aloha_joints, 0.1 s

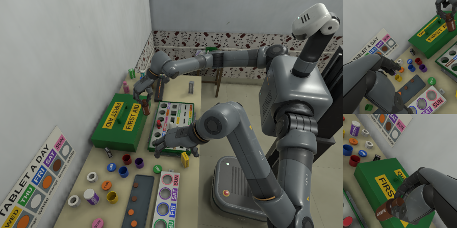R joints 73 23 -50 78 53 -74 29, 684 66 188, 0 0 -100, 85 53 0, 14, tips 17 31 123, 25 63 125, 6 62 124, -14 42 57. L joints 2 71 35 134 78 -100 33, 440 378 297, 0 0 -100, -100 0 0, 96, tips 17 13 122, 29 -106 123, 6 -107 125, -18 -107 121. Torso joints 583. Base. Camera 365 711 833, 19 -66 -73, -97 -25 -2
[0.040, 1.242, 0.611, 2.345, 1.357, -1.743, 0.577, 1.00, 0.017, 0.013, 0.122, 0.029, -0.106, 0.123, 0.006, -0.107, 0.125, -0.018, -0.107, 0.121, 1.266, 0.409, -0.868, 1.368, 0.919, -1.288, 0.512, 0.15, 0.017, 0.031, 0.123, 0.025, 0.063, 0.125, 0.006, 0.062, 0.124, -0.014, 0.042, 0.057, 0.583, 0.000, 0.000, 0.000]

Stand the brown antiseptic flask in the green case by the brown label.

[0.039, 1.241, 0.612, 2.345, 1.356, -1.743, 0.576, 1.00, 0.017, 0.013, 0.122, 0.029, -0.106, 0.123, 0.006, -0.107, 0.125, -0.018, -0.107, 0.121, 1.280, 0.346, -0.885, 1.396, 0.922, -1.295, 0.505, 0.00, 0.018, 0.041, 0.121, 0.025, 0.058, 0.123, 0.006, 0.057, 0.122, -0.013, 0.042, 0.057, 0.583, 0.000, 0.000, 0.000]
